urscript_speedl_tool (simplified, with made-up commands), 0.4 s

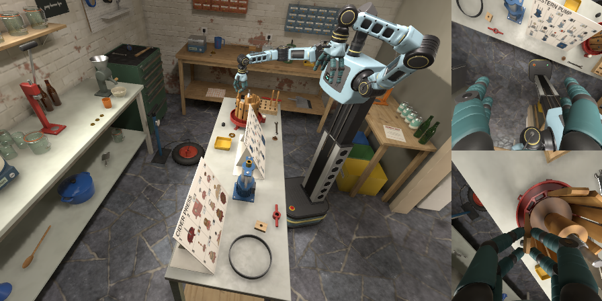R 148 773 1567, -1 100 0, 81 0 -59, 7, tips 19 -10 131, 19 13 131, -19 11 131, -19 -12 131. L 459 376 959, 0 100 0, -20 0 98, 112, tips 19 66 131, 19 -66 131, -19 -66 131, -19 66 131. Base. Camera 1022, 4 66 75, 100 -6 0

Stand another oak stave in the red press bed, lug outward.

right: speedl(in_tool([0.001, -0.002, 0.026, 0.00, 0.00, 0.00]), a=5)
right: rq_move(255)
right: set_thumb([0.000, 0.000, 0.000])
right: set_index([0.000, 0.000, 0.000])
right: set_middle([0.000, 0.000, 0.000])
right: set_ring([0.000, 0.000, 0.000])
left: speedl(in_tool([0.000, 0.000, 0.000, 0.00, 0.00, 0.00]), a=5)
left: rq_move(0)
left: set_thumb([0.000, 0.000, 0.000])
left: set_index([0.000, 0.000, 0.000])
left: set_middle([0.000, 0.000, 0.000])
left: set_ring([0.000, 0.000, 0.000])
set_base([0.000, 0.000, 0.000])
